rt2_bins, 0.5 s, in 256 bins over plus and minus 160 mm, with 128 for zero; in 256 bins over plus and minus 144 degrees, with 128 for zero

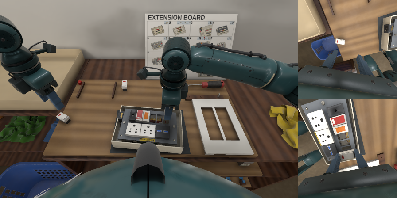R 399 -65 116, 0 -1 -100, 99 -11 0, 44. L 398 297 164, -1 0 -100, -51 -86 1, 60. Base. Head 0 49. Camera 107 0 505, 66 0 -75, 0 -100 0

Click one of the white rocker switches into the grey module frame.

0 126 128 120 128 128 128 177 128 128 128 128 128 128 116 128 128 128 128 128
